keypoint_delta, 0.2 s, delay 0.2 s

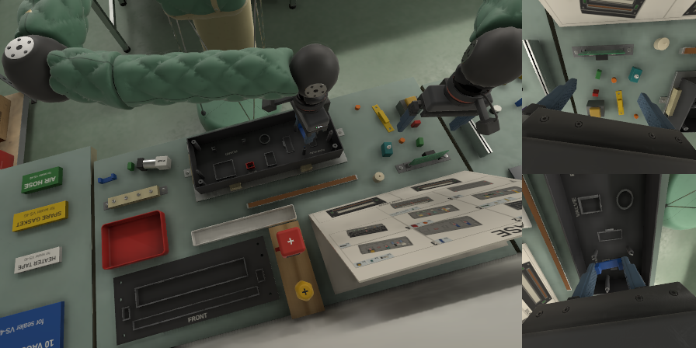R 61 579 326, 0 100 0, -35 0 94, 45. L 349 563 315, 0 100 0, -100 0 2, 110. Camera 665, -8 94 34, 100 8 0

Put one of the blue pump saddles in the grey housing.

R523546516491499507508500491 L499500499
